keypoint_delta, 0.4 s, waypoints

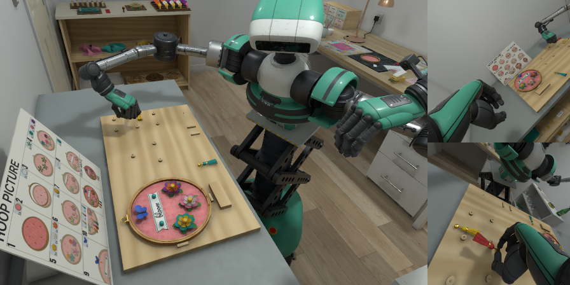R -288 623 918, -1 100 -1, 100 1 -1, 1, tips 18 34 106, 19 56 108, 7 44 65, -10 42 58, -22 41 53. L 292 347 458, -26 97 -2, 96 26 12, 12, tips 15 -33 125, 21 -60 125, 4 -60 126, -12 -61 122, -28 -63 109. Base. Camera 1504, 4 61 79, 100 -6 0

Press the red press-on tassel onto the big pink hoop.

R568499421508500504498499496t501507497i501495498m500500499r500501498l500501499 L499501499505501501497499499t500500500i500500500m500500500r500500500l500500500 B500500501
